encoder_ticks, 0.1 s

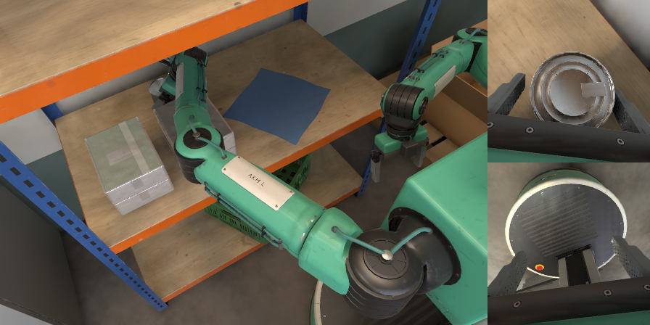R joints 75 28 -80 137 97 -98 122, 283 -69 639, -25 -1 -97, -20 -98 7, 110. L joints 86 22 -92 44 52 -72 76, 893 346 640, 45 45 -77, 71 -70 1, 109. Torso joints 302. Camera 5 480 1412, 54 -23 -81, -49 -87 -7
2901,2363,1137,3608,3151,936,3435,110,3029,2293,999,2554,2636,1228,2917,109,302

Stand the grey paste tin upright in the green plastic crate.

2901,2363,1137,3607,3151,936,3435,110,3030,2292,1000,2554,2636,1227,2917,69,302
